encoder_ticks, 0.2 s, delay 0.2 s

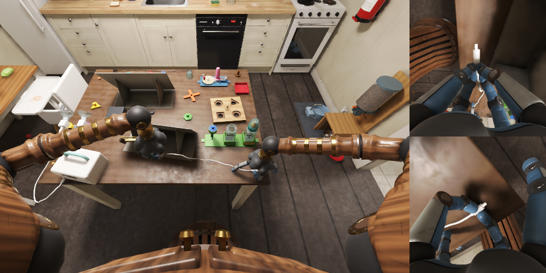R joints 60 73 -134 111 53 -58 -110, 475 -277 8, 0 2 -100, -100 2 0, 6, tips 0 -13 163, 116 0 177, 0 12 164, -118 1 175. L joints 65 65 -110 127 -122 90 115, 485 225 180, 0 0 -100, 66 75 0, 0, tips 0 8 182, 10 -2 184, -1 -10 183, -11 0 182. Torso joints 588. Base. Head 0 57. Camera 105 -1 938, 54 0 -84, 0 -100 0
2727,2878,521,3312,2654,1390,798,6,0,-13,163,116,0,177,0,12,164,-118,1,175,2793,2788,795,3494,663,3075,3352,0,0,8,182,10,-2,184,-1,-10,183,-11,0,182,588,0,0,2048,2048,2699

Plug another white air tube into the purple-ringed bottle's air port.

2708,2873,521,3309,2641,1361,822,12,0,-17,163,117,0,177,0,15,163,-117,1,176,2793,2788,796,3493,664,3076,3352,0,0,-10,172,-15,0,169,0,15,168,13,0,167,587,0,0,2048,2047,2700
